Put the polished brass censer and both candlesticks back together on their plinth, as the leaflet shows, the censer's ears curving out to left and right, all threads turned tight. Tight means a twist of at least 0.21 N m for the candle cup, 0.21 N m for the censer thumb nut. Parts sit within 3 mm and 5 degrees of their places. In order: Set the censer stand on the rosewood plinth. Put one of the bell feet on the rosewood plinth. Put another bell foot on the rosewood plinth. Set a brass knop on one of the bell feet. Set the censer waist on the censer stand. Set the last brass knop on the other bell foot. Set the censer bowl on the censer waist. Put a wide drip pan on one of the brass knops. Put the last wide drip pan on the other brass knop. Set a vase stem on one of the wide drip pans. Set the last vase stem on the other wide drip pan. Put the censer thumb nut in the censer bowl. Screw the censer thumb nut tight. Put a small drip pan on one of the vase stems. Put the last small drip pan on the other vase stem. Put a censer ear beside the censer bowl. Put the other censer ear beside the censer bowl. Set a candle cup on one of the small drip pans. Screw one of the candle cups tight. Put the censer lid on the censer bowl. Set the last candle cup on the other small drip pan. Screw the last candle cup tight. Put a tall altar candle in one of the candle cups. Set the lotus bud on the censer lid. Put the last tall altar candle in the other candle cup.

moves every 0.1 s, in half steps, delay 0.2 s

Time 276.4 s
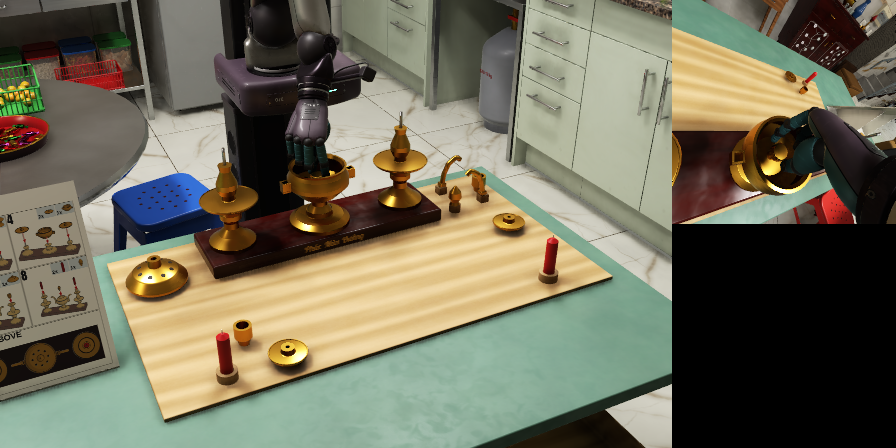C530 R488667586500600500485500401004t500531625i530556626m507544570r490542562l478541556e472535646

Ri494489496
Rt513509499
Rt513511498i494489495
Rt514512497i493489495
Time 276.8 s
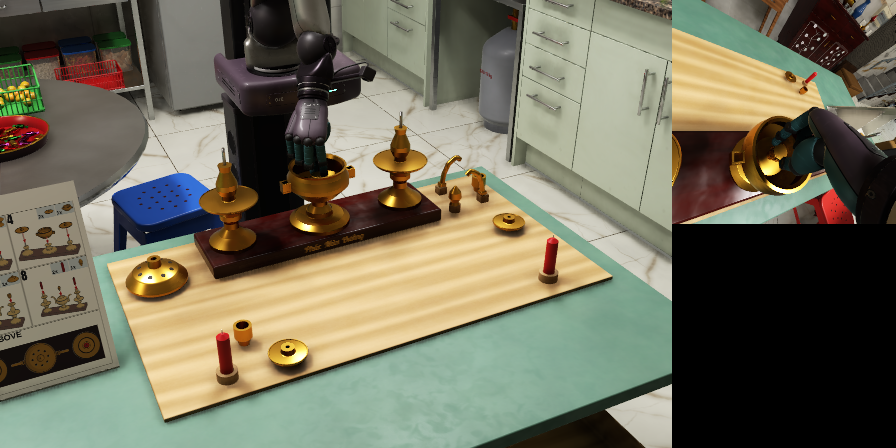C530 R487667586500600500485500401005t503530625i528555626m507544570r490542562l478541556e472535646

Rt514513496i492489494
Rt514514496
Ri495486494
Rt511516495i497485495
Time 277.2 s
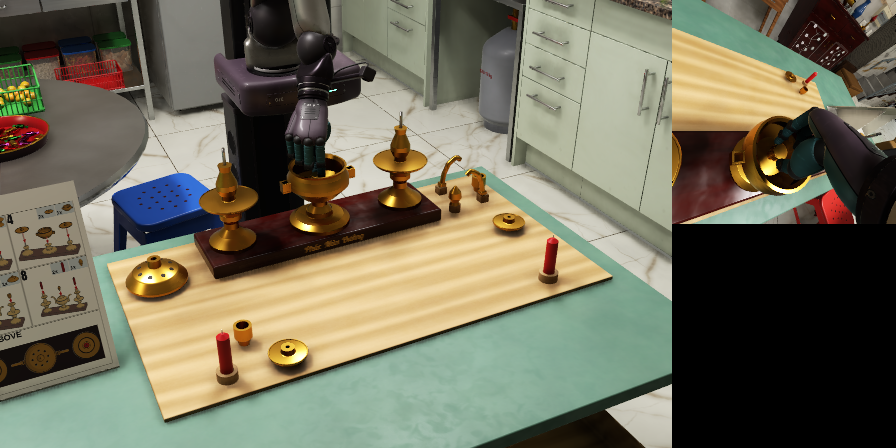C530 R488667586500600500485500401011t509526625i521561627m507544570r490542562l478541556e472535646

Rt504500500i495501500
Rt502497500i497503500
Rt500495500i499504500
Rt498497500i503503500
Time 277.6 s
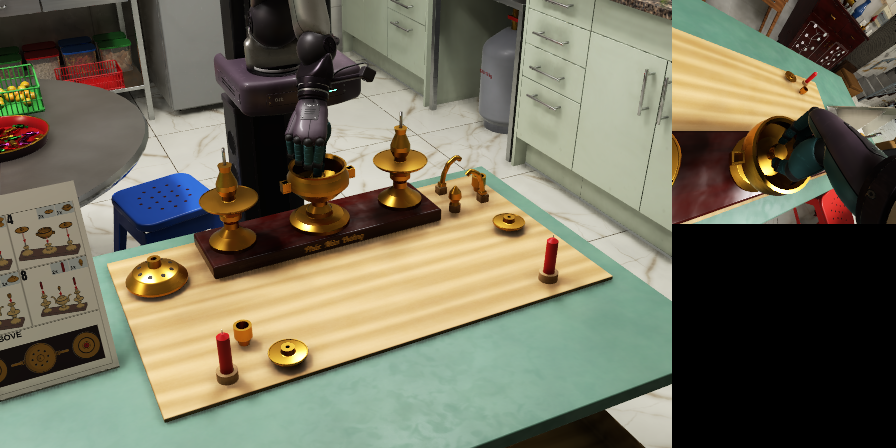C530 R488667586500600500485500401014t515524625i515564627m507544570r490542562l478541556e472535646

Rt492499500i508500500
Rt486504500i513496500
Rt485508500i514493500
Rt491509499i508492499
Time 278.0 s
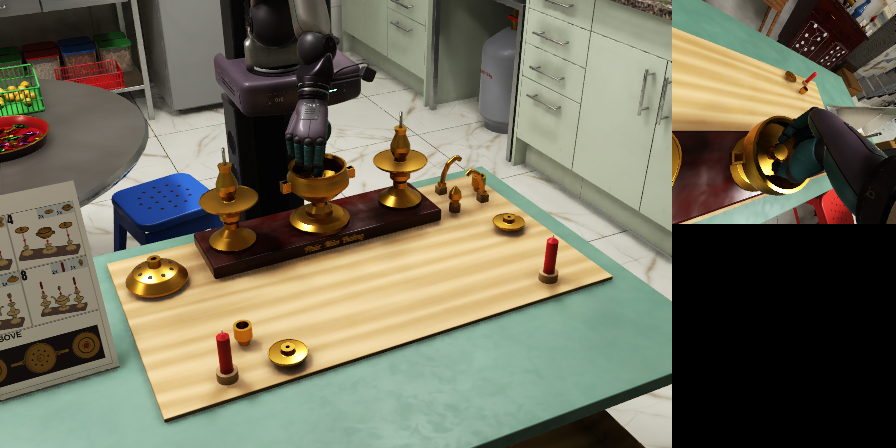C530 R488667586500600500485500401017t507522625i523565627m507544570r490542562l478541556e472535646

Rt501511499i500490498
Rt510514498i493486496
Rt512514498i491485495
Rt514509500i494489497
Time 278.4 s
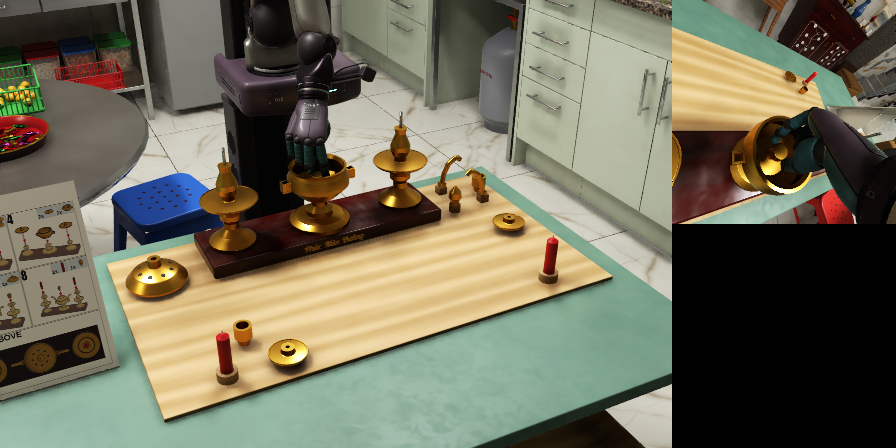C530 R487667587500600500485500401003t500532625i529555626m507544570r490542562l478541556e472535646

Rt514509499i494489496
hold
Rt514511498i493489495
Rt514512497
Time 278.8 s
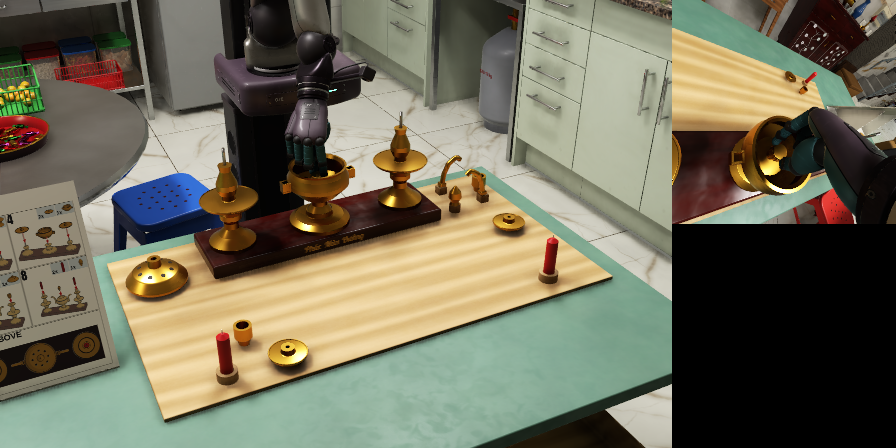C530 R487667586500600500485500401006t503529625i527557627m507544570r490542562l478541556e472535646

Rt514514496i493488494
Rt513515495
Rt512516495i496485494
Ri498485495
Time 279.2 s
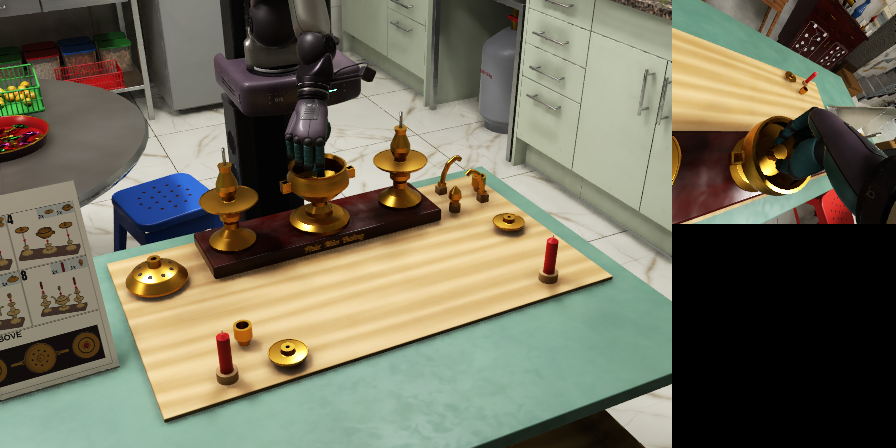C530 R487667586500600500485500401011t510526625i520561627m507544570r490542562l478541556e472535646

Rt503499500i496502500
Rt501496500i498505500
Rt499496500i500504500
Rt495498500i506502500
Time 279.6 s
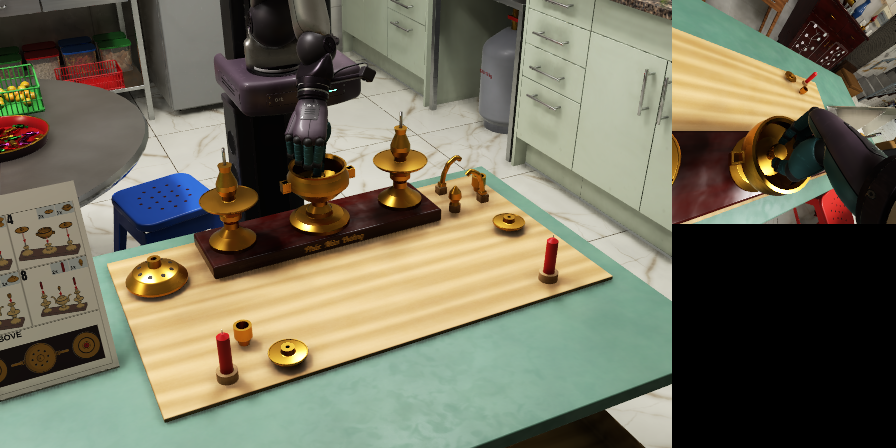C530 R488667586500600500485500401015t514524625i515564627m507544570r490542562l478541556e472535646

Rt488502500i511498500
Rt485506500i514494500
Rt488508500i511492500
Rt497510500i504491499
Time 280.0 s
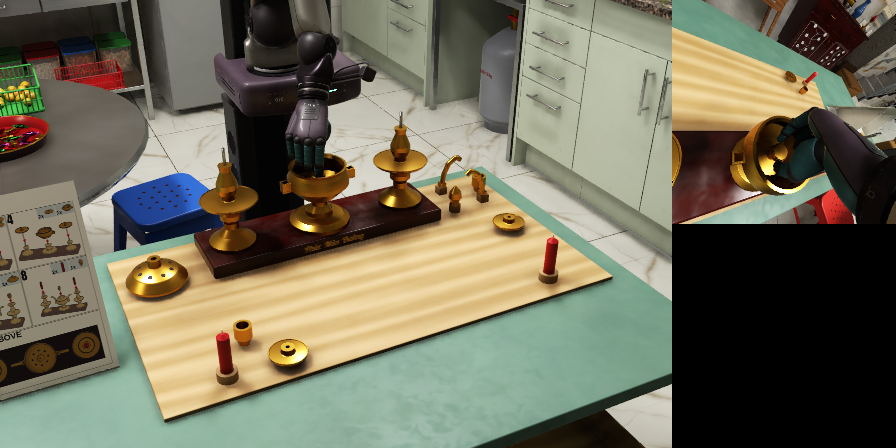C530 R488667586500600500485500401015t504524625i526564627m507544570r490542562l478541556e472535646

Rt507513499i496487497
Rt512515498i491484495
Rt514510499i493489496
hold
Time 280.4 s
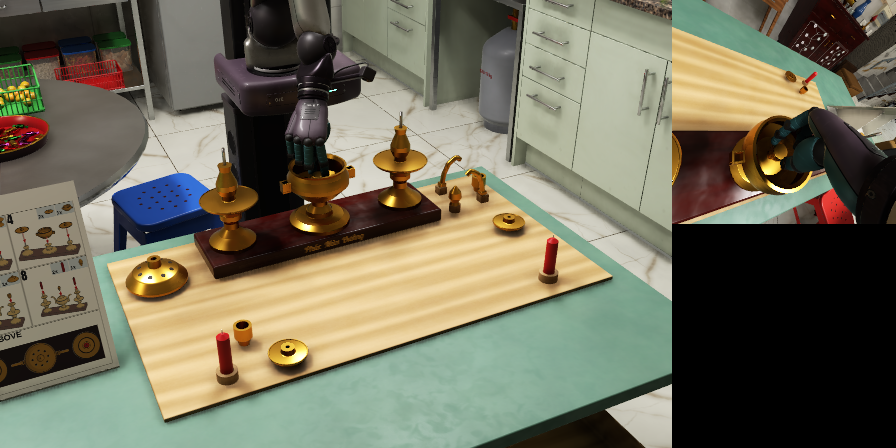C530 R488667587500600500485500401003t500532625i529555626m507544570r490542562l478541556e472535646

Rt514510499i494489496
Rt513511498i493489495
Rt514512497
Rt513513496i493488494
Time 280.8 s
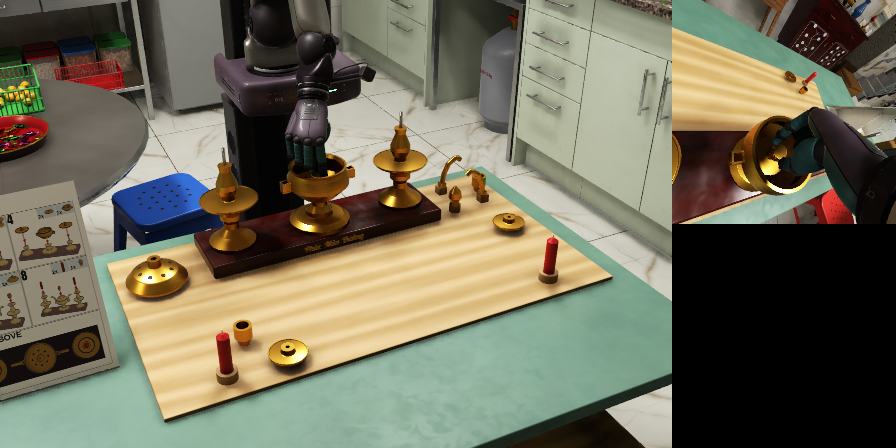C530 R487667586500600500485500401006t503529625i527557627m507544570r490542562l478541556e472535646

Rt513515495
Rt512516495i495486494
Ri497485495
Rt503500500i497501500
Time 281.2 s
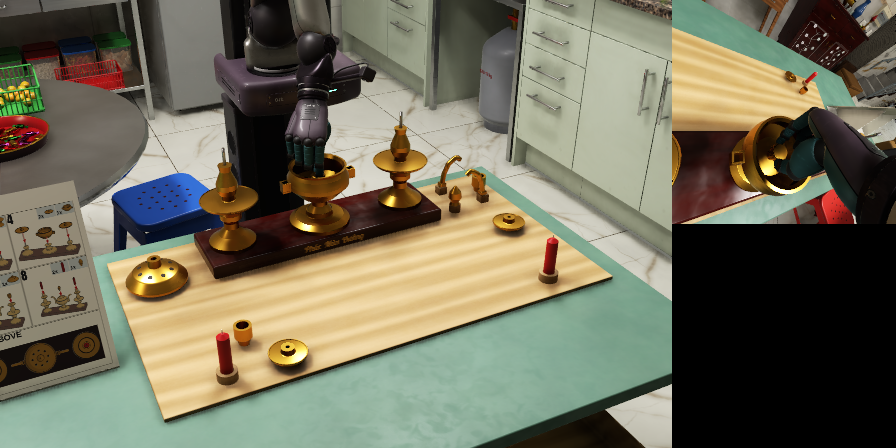C530 R488667586500600500485500401012t512526625i518561627m507544570r490542562l478541556e472535646

Rt500497500i499503500
Rt499495500i500504500
Rt496497500i504503500
Rt490500500i509500500
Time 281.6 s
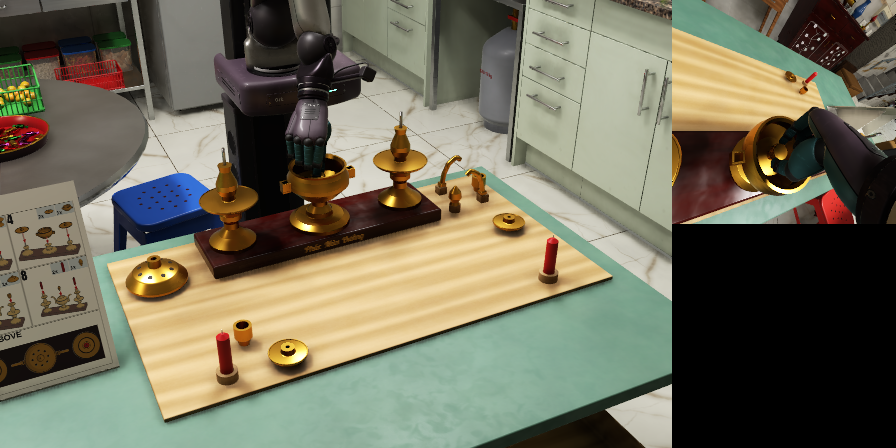C530 R488667586500600500485500401016t515523625i515565627m507544570r490542562l478541556e472535646

Rt486505500i514495500
Rt486508500i513492500
Rt493509499i507491499
Rt503512499i498489498
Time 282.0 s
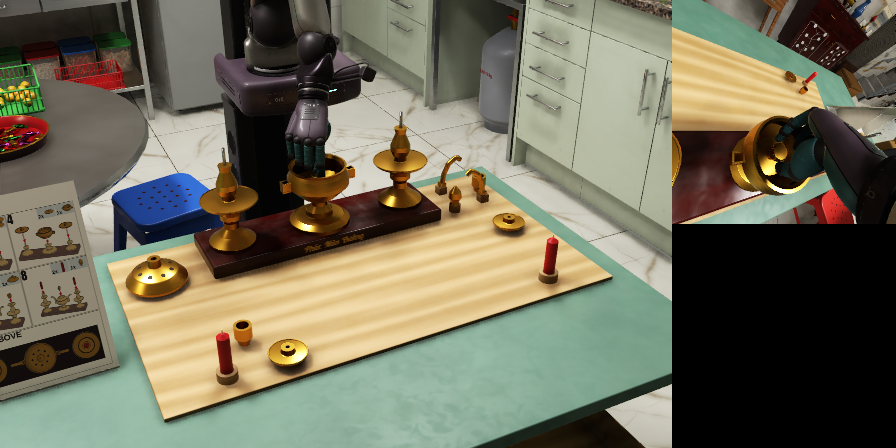C530 R488667586500600500485500401013t501525625i529562627m507544570r490542562l478541556e472535646

Rt511515499i492485496
Rt512514498i491486495
Rt514509499i494489496
Ri494490496
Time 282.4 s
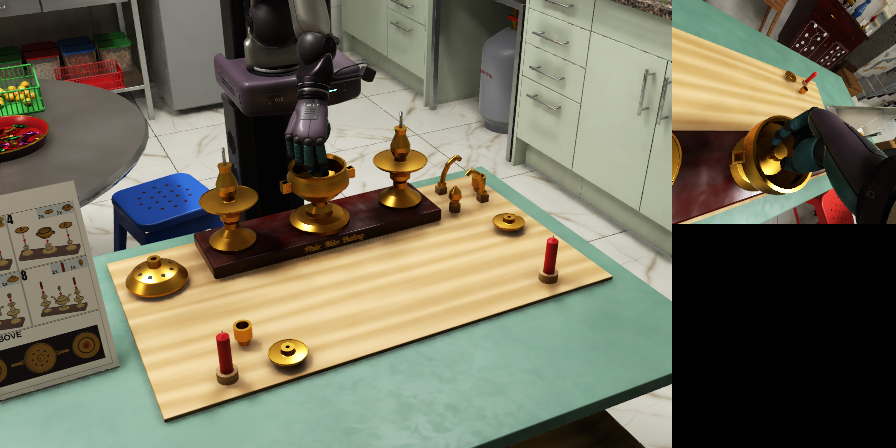C530 R488667587500600500485500401003t500532625i528555626m507544570r490542562l478541556e472535646

Rt514510498i494489495
Rt514512498i493489495
Rt514513496
Rt513514496i494487494
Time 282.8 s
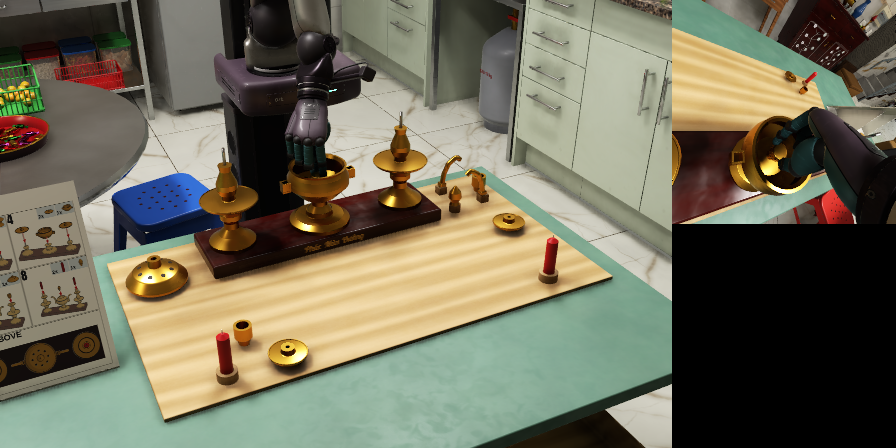C530 R488667586500600500485500401007t504529625i526558627m507544570r490542562l478541556e472535646

Rt513515495
Ri496485494
Rt509517495
Rt502498500i497502500
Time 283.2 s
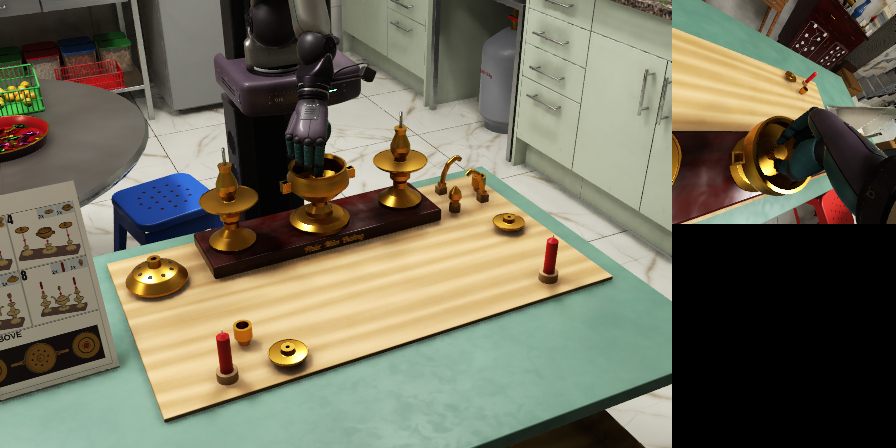C530 R488667586500600500485500401012t513526625i518562627m507544570r490542562l478541556e472535646

Rt501496500i499505500
Rt498496500i501504500
Rt493498500i507502500
Rt487503500i512497500
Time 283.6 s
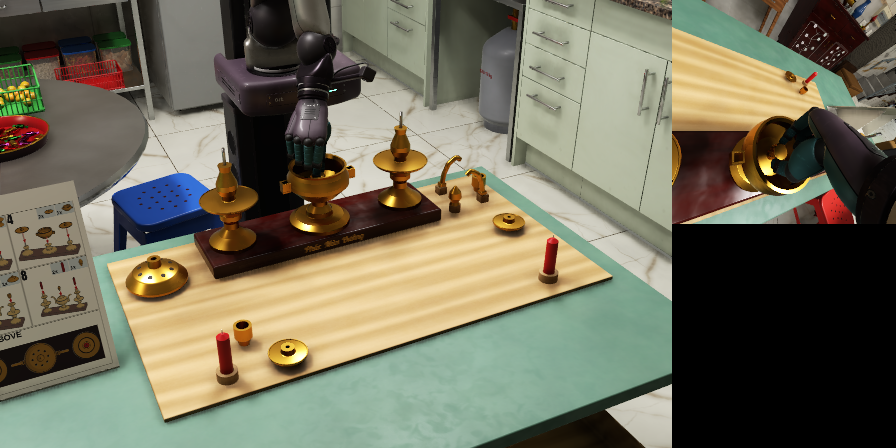C530 R488667586500600500485500401017t515523625i515565626m507544570r490542562l478541556e472535646

Rt485507500i514494500
Rt490509500i510492500
Rt499510500i502490499
Rt508513499i494486497
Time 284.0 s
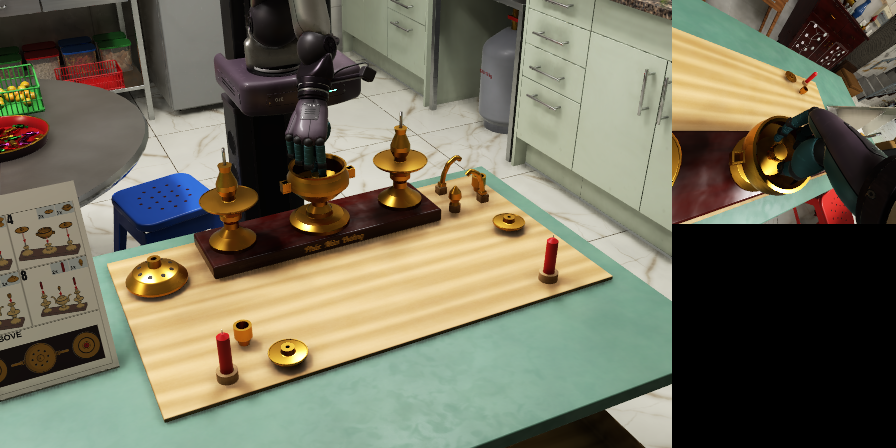C530 R488667586500600500485500401010t499527625i530561627m507544570r490542562l478541556e472535646

Rt512515498i491484495
Rt513510499i493489496
Rt513509499
Rt514510498
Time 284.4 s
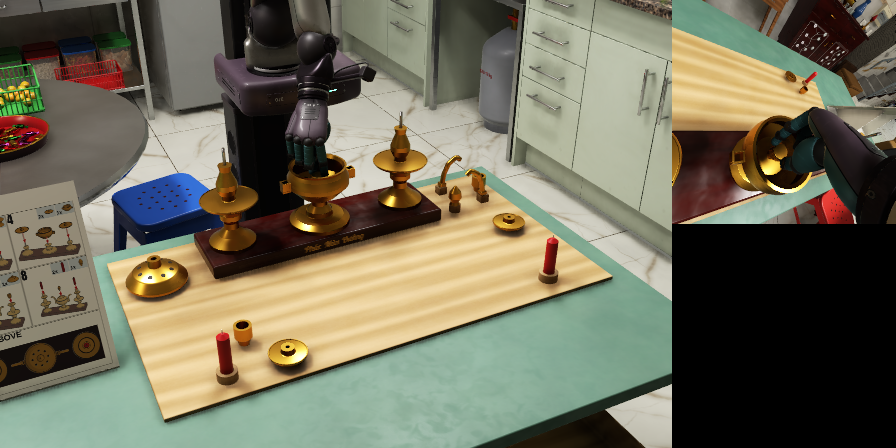C530 R488667587500600500485500401003t501531625i528555627m507544570r490542562l478541556e472535646

Rt514511498i494489495
Rt514513497i493489494
Rt514514496i493488494
Ri494487494
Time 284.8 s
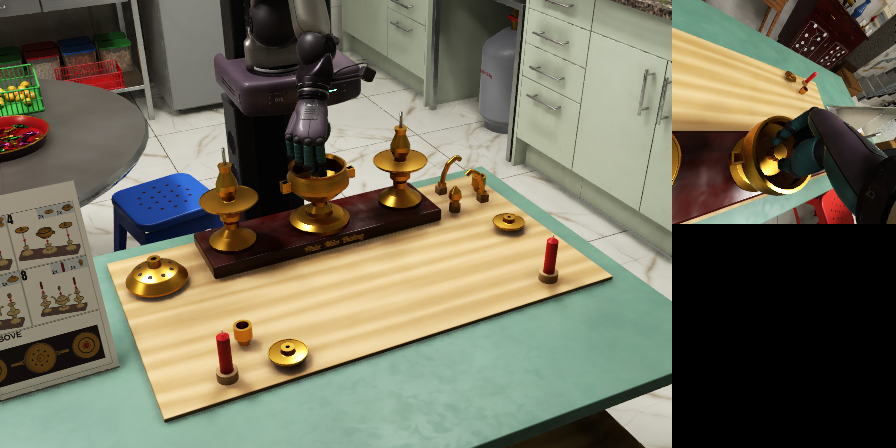C530 R488667586500600500485500401009t505528625i524558627m507544570r490542562l478541556e472535646

Rt512516495i496485495
hold
Rt503499500i498501500
Rt501496500i499504500
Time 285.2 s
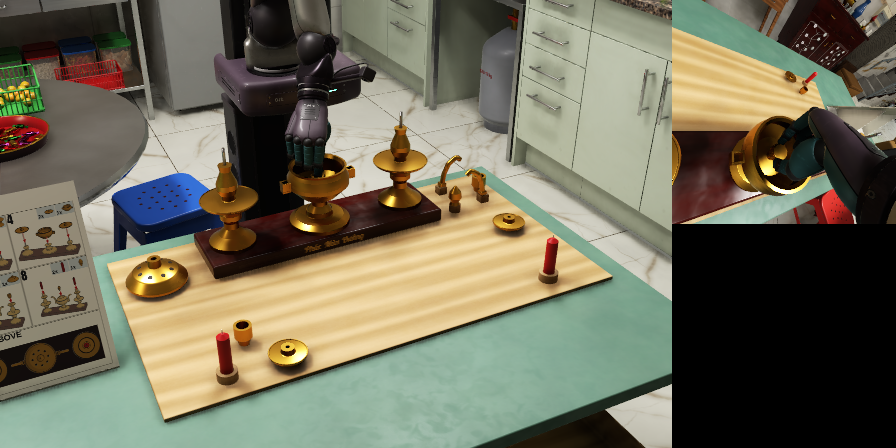C530 R487667586500600500485500401012t514526625i516562627m507544570r490542562l478541556e472535646

Rt499495500i500504500
Rt495497499i504502499
Rt489501500i510499500
Rt485506500i514495500
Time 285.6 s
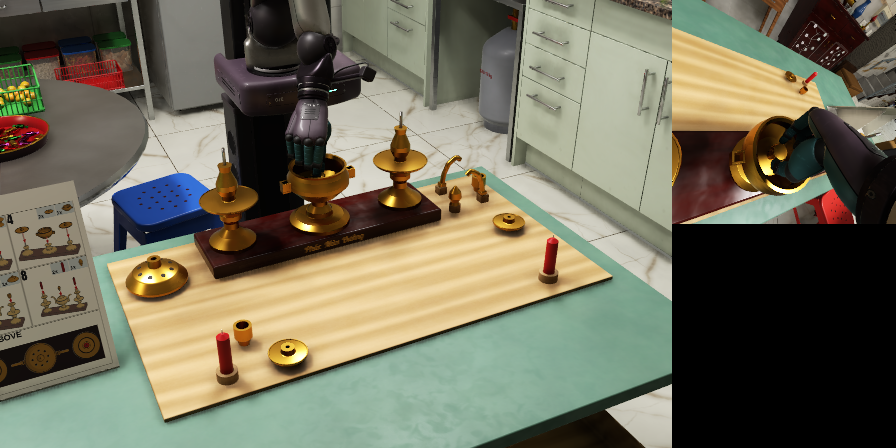C530 R488667586500600500485500401018t514521625i516566627m507544570r490542562l478541556e472535646

Rt487508500i513493500
Rt495510500i505491499
Rt505512499i497488497
Rt512515499i492484496
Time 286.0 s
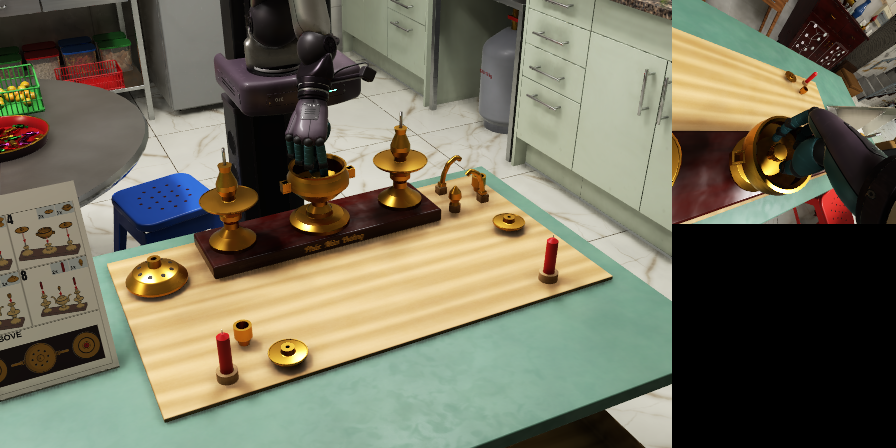C530 R488667586500600500485500401008t498528625i531559626m507544570r490542562l478541556e472535646

Rt514510499i493488496
hold
Rt514510499i493490496
Rt514511498i493489495
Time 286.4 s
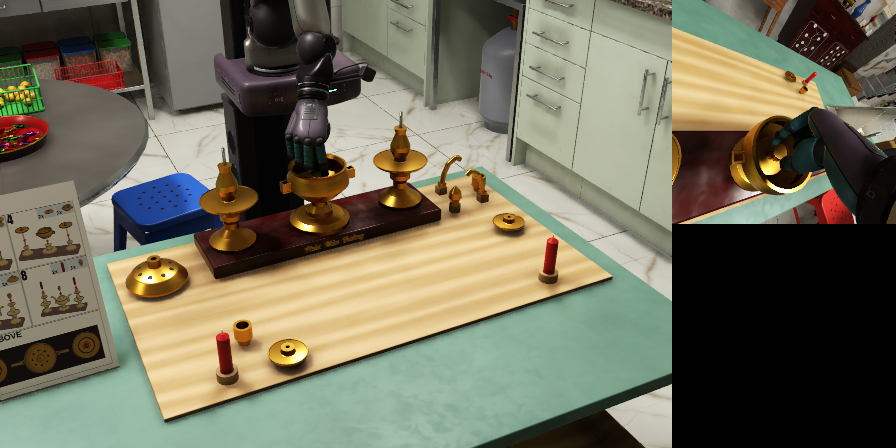C530 R487667586500600500485500401004t502530625i528555626m507544570r490542562l478541556e472535646

Rt514512497i493489495
Rt514513496i493488494
Rt514514496
Ri495486495
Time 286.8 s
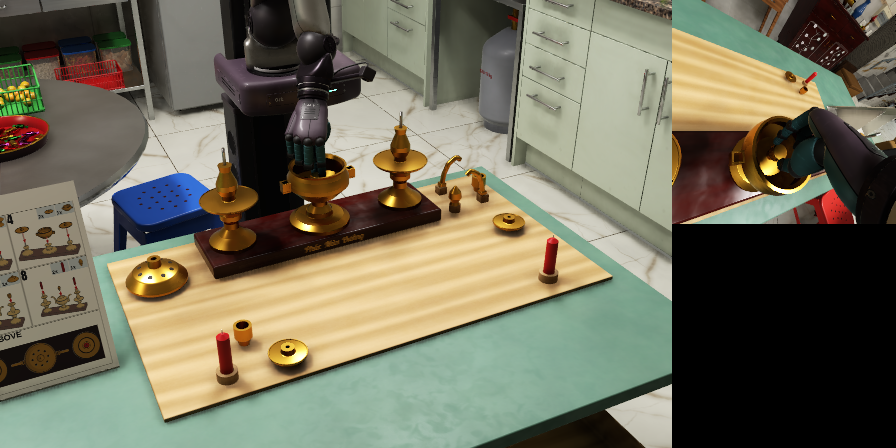C530 R488667586500600500485500401010t506527625i523559627m507544570r490542562l478541556e472535646

Rt510517495
Rt503500499i496501500
Rt501497499i498503499
Rt500495500i499504500
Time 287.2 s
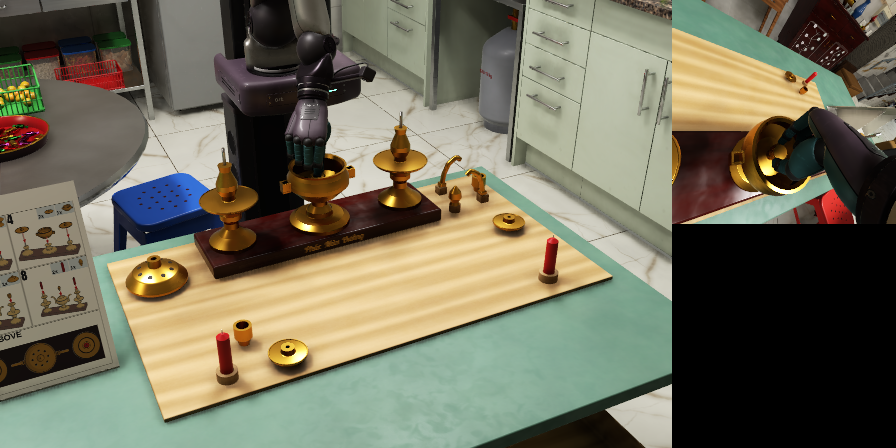C530 R487667586500600500485500401013t514525625i516562627m507544570r490542562l478541556e472535646

R498500502t498497500i503503500
Rt492499500i508500500
Rt486504500i513496500
Rt485508500i513493500
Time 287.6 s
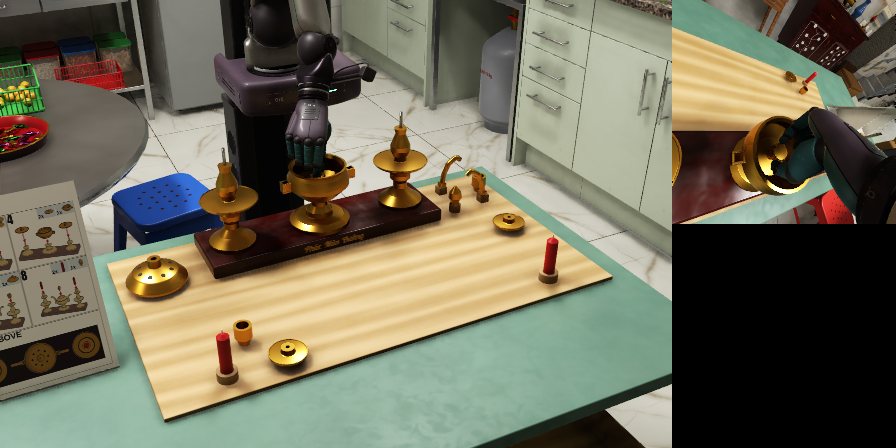C530 R488667586500600500485500401018t512521625i518566627m507544570r490542562l478541556e472535646

Rt491509500i508492500
Rt501511500i500490498
Rt510514499i494486496
Rt513515498i492485495
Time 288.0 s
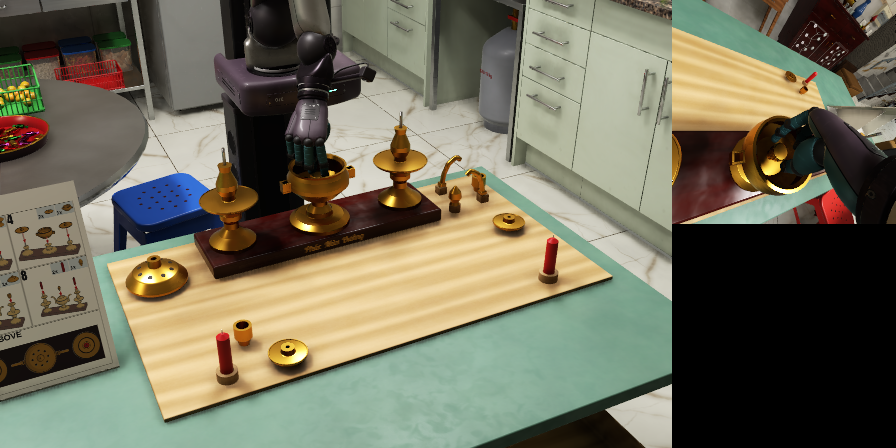C530 R488667586500600500485500401007t498529625i531559627m507544570r490542562l478541556e472535646

Rt514509499i494489496
Rt514509499i493489496
Ri493489495
Rt514511498i493489495
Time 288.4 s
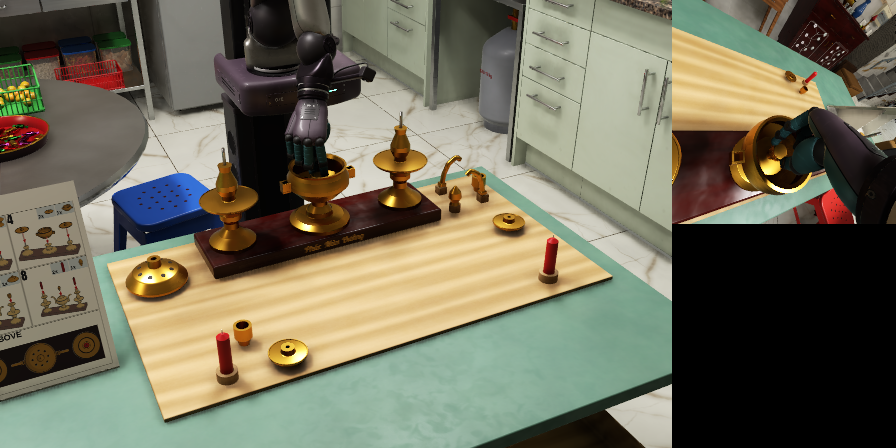C530 R487667586500600500485500401004t502530625i528556626m507544570r490542562l478541556e472535646

Rt514513497i493488495
Rt514514496
Rt513515495i494487494
Rt512516495
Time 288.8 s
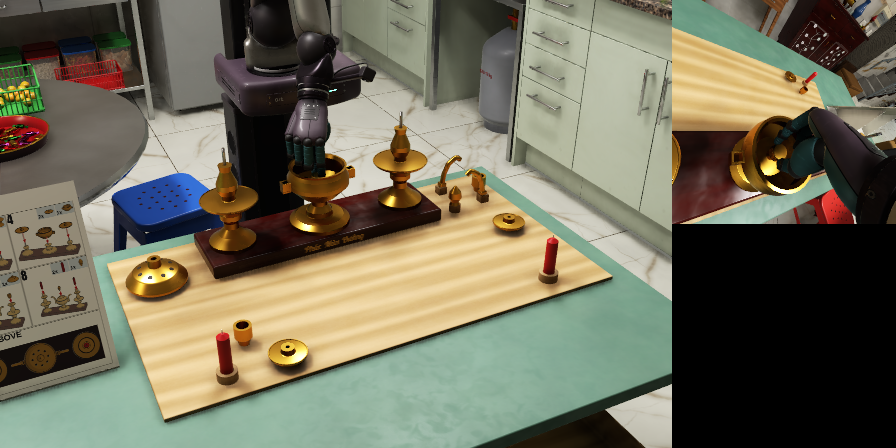C530 R487667586500600500485500401010t508527625i522560627m507544570r490542562l478541556e472535646

Ri497485494
Rt503499500i498502500
Rt500496500i499504500
Rt498496500i501504500
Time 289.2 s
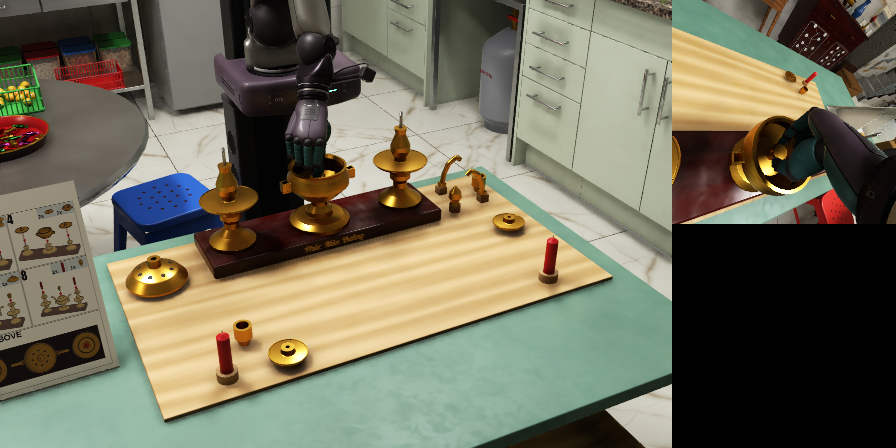C530 R487667586500600500485500401013t515525625i515562626m507544570r490542562l478541556e472535646

Rt494498500i506502500
Rt488502500i511498500
Rt485506500i514494500
Rt488508500i511492500
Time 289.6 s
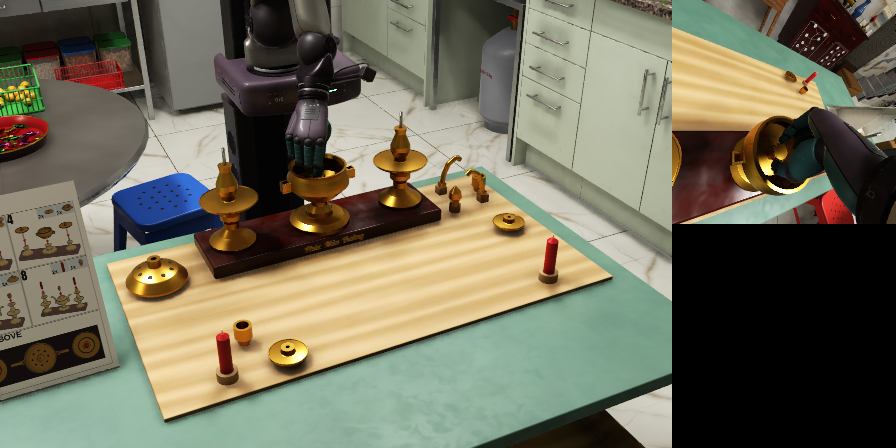C530 R488667586500600500485500401018t509522625i521566627m507544570r490542562l478541556e472535646

Rt497510499i504491499
Rt506513499i495487497
Rt512515498i491484495
Rt514510499i493489496
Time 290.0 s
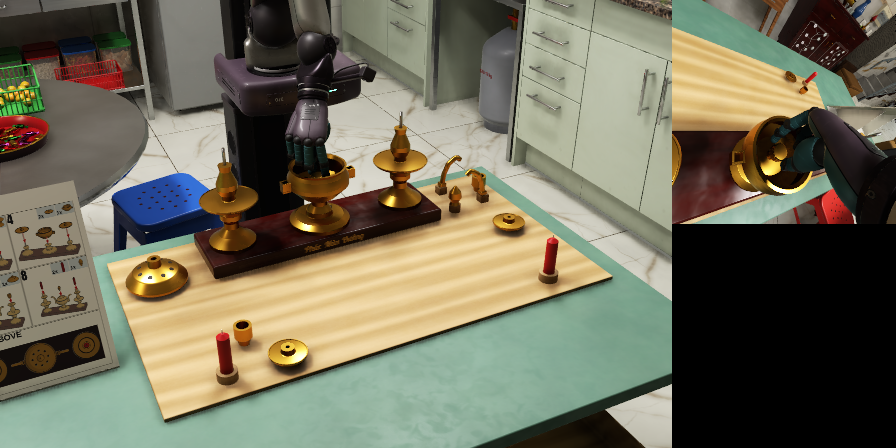C530 R488667586500600500485500401003t500531625i530555626m507544570r490542562l478541556e472535646

hold
Rt514510499i494490496
Rt514511498i493489495
Rt514512497i493489495
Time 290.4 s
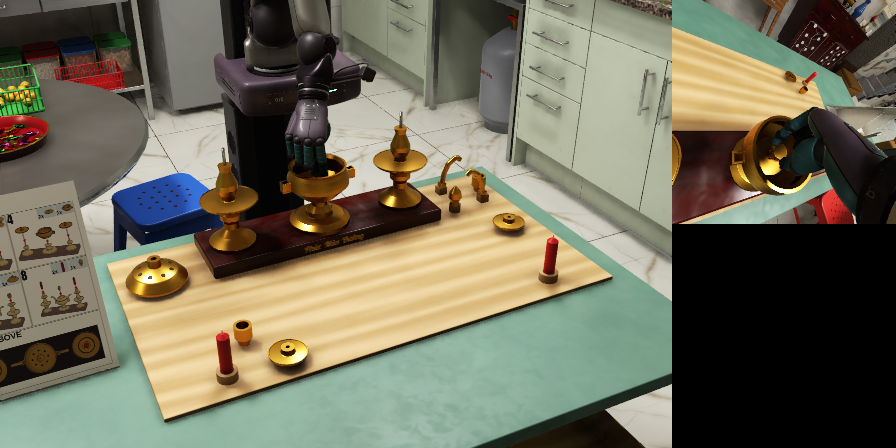C530 R487667586500600500485500401005t503530625i528556626m507544570r490542562l478541556e472535646

Rt514513496i493488494
Rt513515496
Rt512516496i495486495
Rt511517495
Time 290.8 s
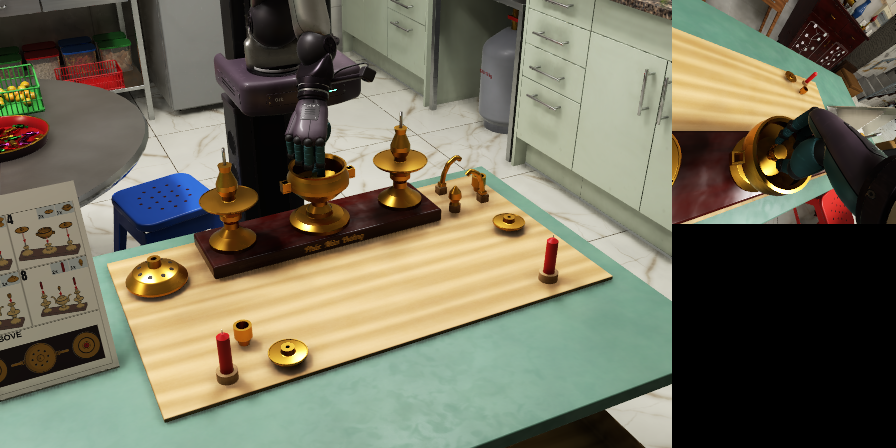C530 R488667586500600500485500401011t509526625i521560626m507544570r490542562l478541556e472535646

Rt505500499i496501500
Rt502497499i498503499
Rt500495500i500504500
Rt496497500i503503500
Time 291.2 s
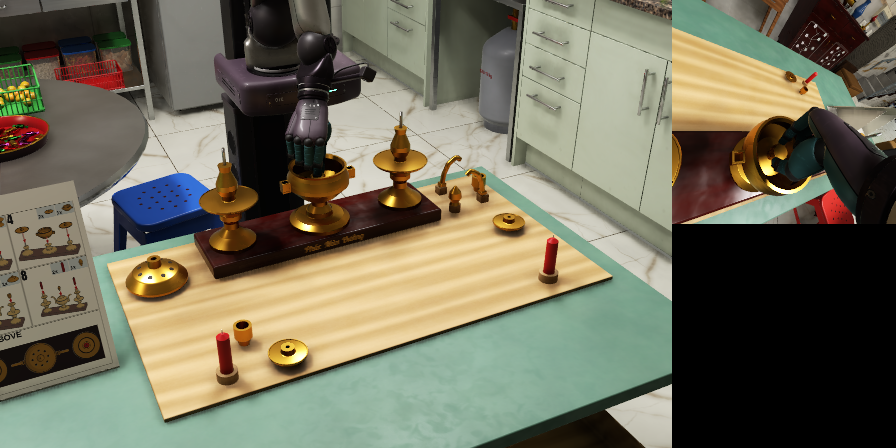C530 R488667586500600500485500401014t515524625i515564627m507544570r490542562l478541556e472535646

Rt490500500i509500500
Rt486505500i514496500
Rt486508500i514493500
Rt493509500i507492500
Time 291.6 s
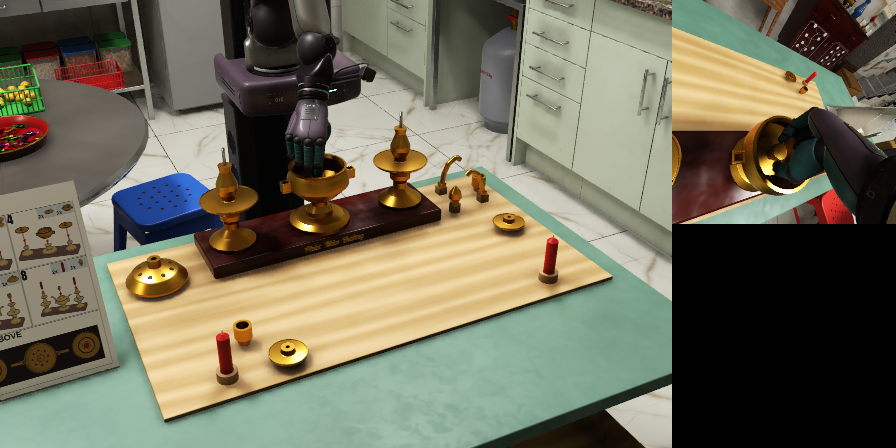C530 R488667586500600500485500401017t506523625i524565627m507544570r490542562l478541556e472535646

Rt503512500i498488498
Rt511514499i492485496
Rt512514498i491485495
Rt513509499i493489496
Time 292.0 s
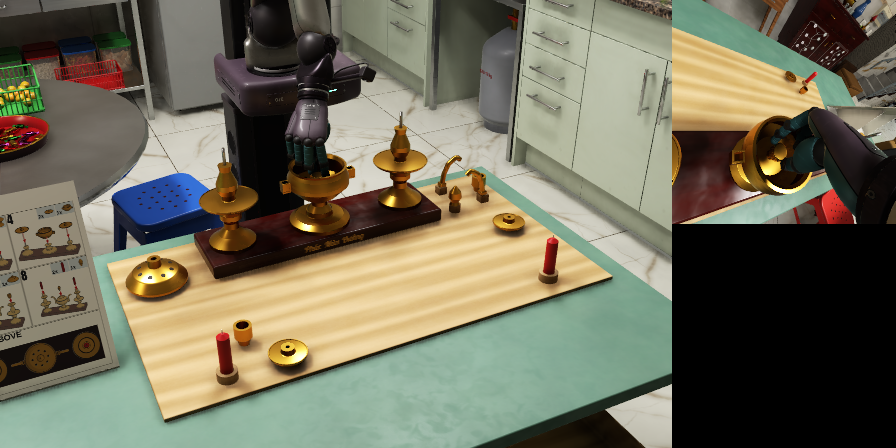C530 R487667586500600500485500401003t500532625i529555626m507544570r490542562l478541556e472535646

Rt514509499
Rt515510498i494489495
Ri494489494
Rt514513496i493489494
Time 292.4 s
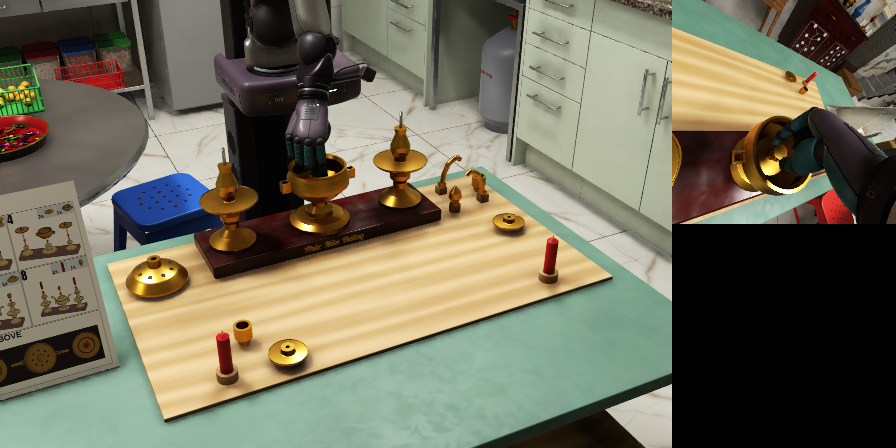C530 R488667586500600500485500401006t503529625i527556627m507544570r490542562l478541556e472535646

Rt514514496
Rt514515496i494487495
Rt513516496
hold
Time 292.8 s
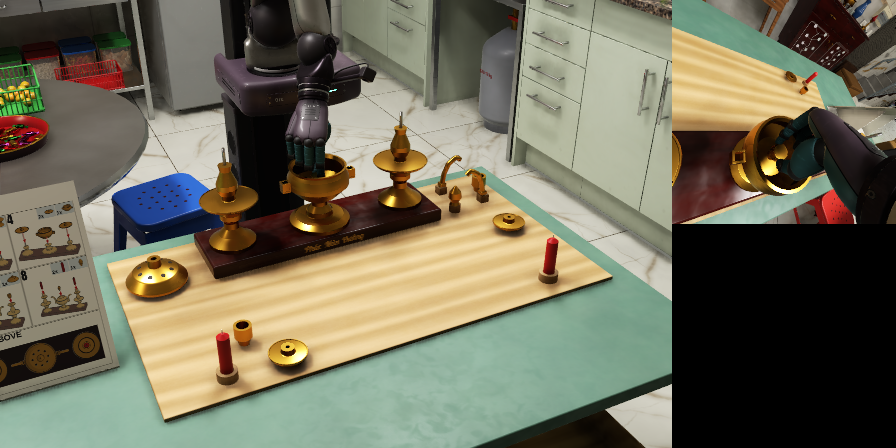C530 R488667586500600500485500401011t508527625i520561626m507544570r490542562l478541556e472535646

Rt505498500i498503500
Rt504495500i499505500
Rt501496500i500505500
Rt494498500i506502500
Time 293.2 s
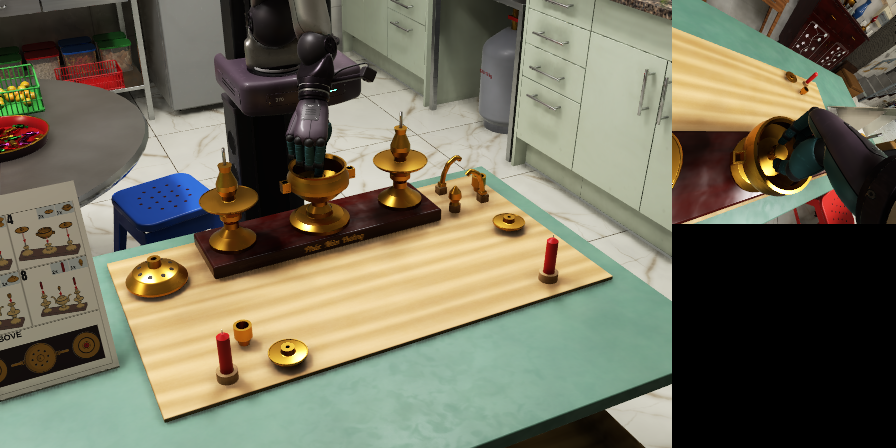C530 R488667586500600500485500401015t514524625i516564627m507544570r490542562l478541556e472535646

Rt487503500i512497500
R500500502t485507500i514493500
Rt490509500i510492500
Rt499511500i502490499
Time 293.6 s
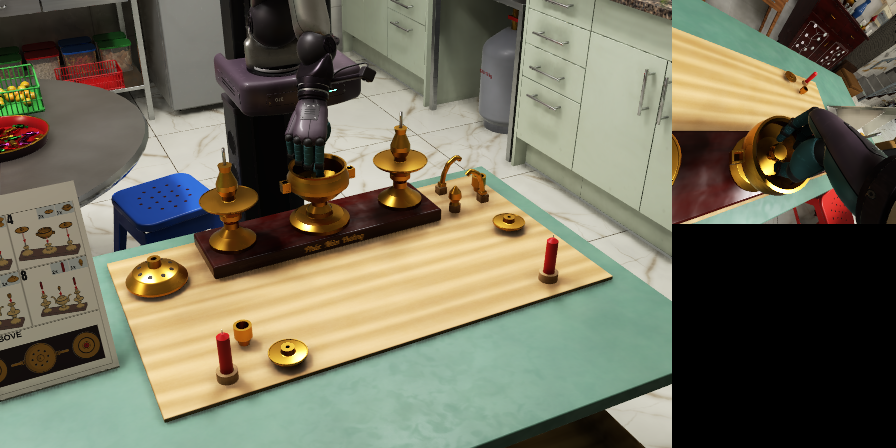C530 R488667586500600500485500401015t503524625i527563627m507544570r490542562l478541556e472535646

Rt508514499i494486497
Rt512515498i491484495
Rt514509499i493489496
hold
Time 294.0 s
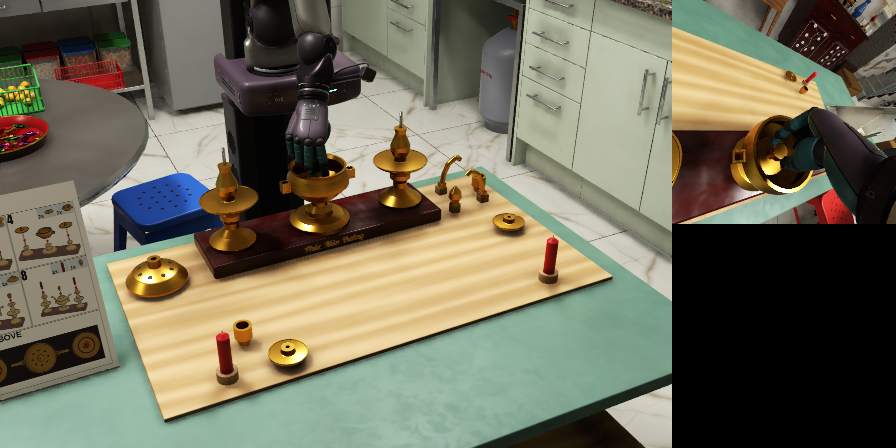C530 R488667587500600500485500401002t500532625i529555626m507544570r490542562l478541556e472535646

Rt514510498i494490495
Rt514511498i493490495
Rt515511497
Rt516512497i493489495
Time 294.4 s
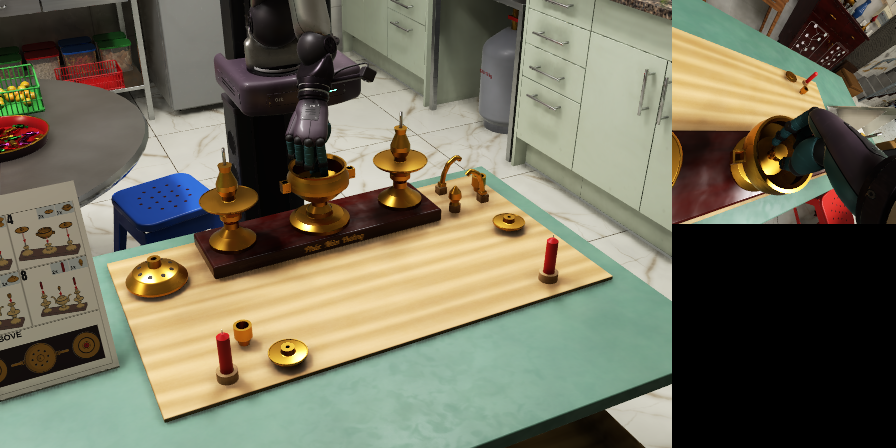C530 R488667587500600500485500401005t502530624i526556626m507544570r490542562l478541556e472535646

Rt516513496i494488495
Rt513515496
Ri497487495
Rt498495500i497505500
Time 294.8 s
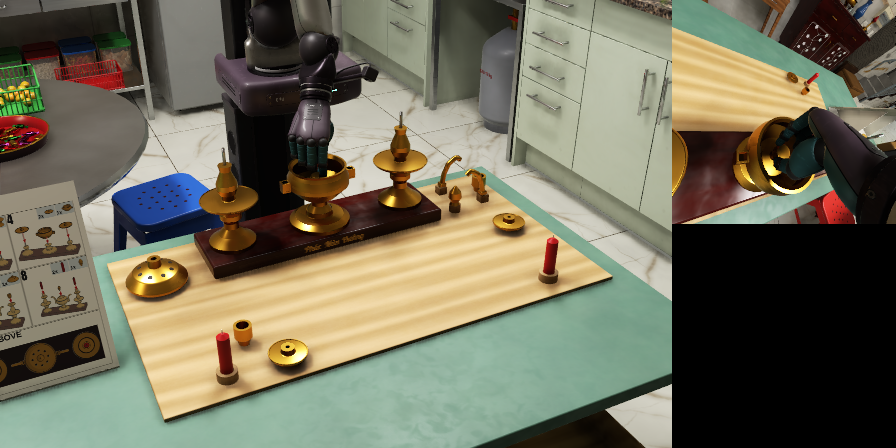C530 R489667586501600500486500401005t517530624i519558626m507544570r490542562l478541556e472535646

Rt495490501i497508501
Rt494488501i499509501
Rt491494500i504504500
Rt488500500i510499500
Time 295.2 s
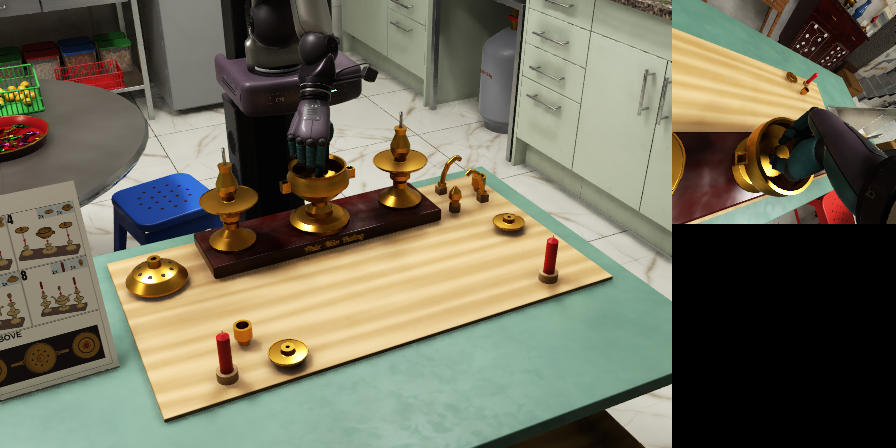C530 R488667586500600500485500401016t516524625i516565627m507544570r490542562l478541556e472535646

Rt485505500i514495500
Rt486508500i512493500
Rt495509500i505491499
Rt505512500i497488498
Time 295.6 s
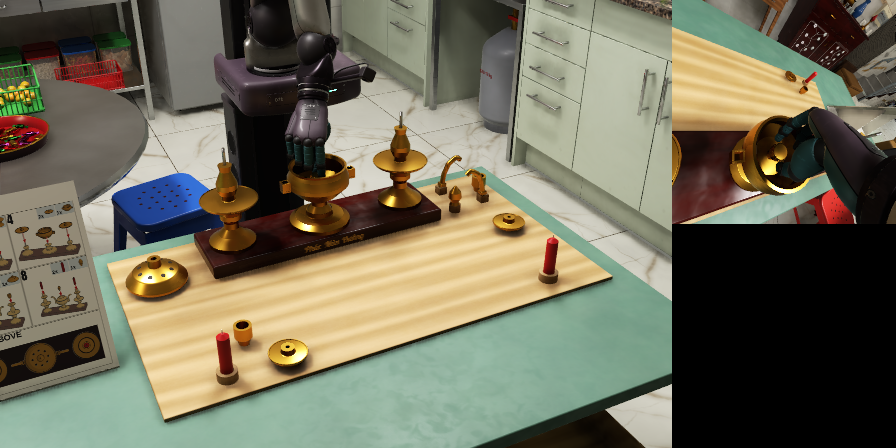C530 R488667586500600500485500401012t500526625i530562627m507544570r490542562l478541556e472535646

Rt512515499i492484496
Rt514510499
Ri493489496
Rt513510498
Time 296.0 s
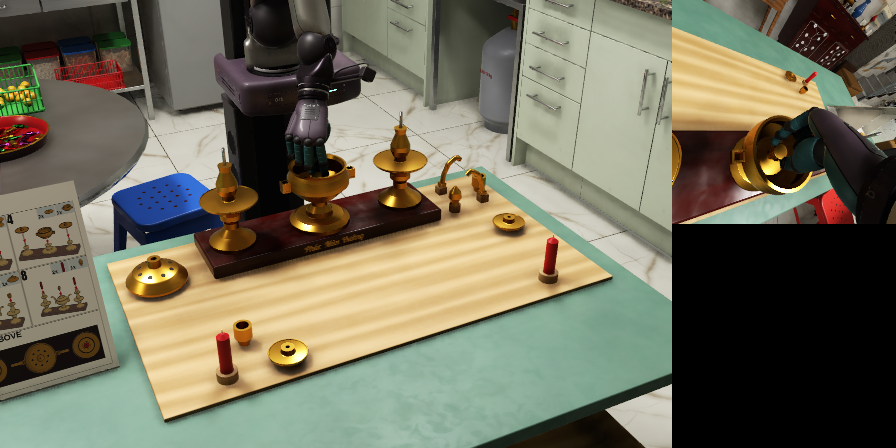C530 R487667587500600500485500401003t501531625i529555626m507544570r490542562l478541556e472535646

Rt513511498i492489495
Rt514512497i493489494
Rt515512497i493489494
Rt516513497
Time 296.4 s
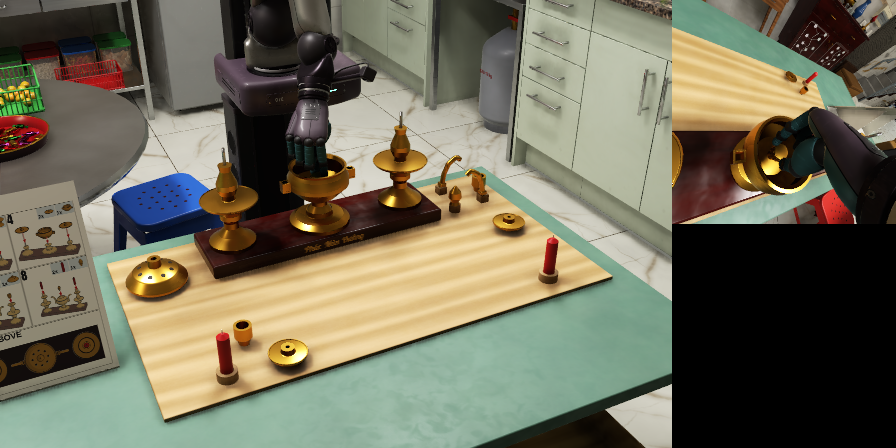C530 R488667587500600500485500401006t502529624i525557627m507544570r490542562l478541556e472535646

Rt513515496i495488495
Rt509515496
Rt499496500i495505501
Rt496491501i497507501
